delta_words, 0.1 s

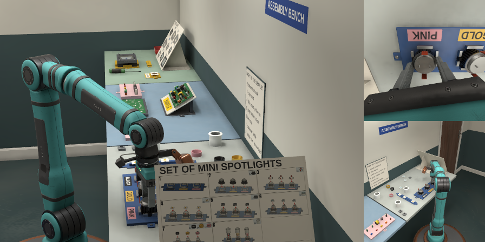R -113 802 1564, 0 100 0, -36 0 93, 53. Base. Camera 858, 0 33 95, 100 1 0

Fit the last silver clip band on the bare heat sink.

R right 0 open 12 B500500500
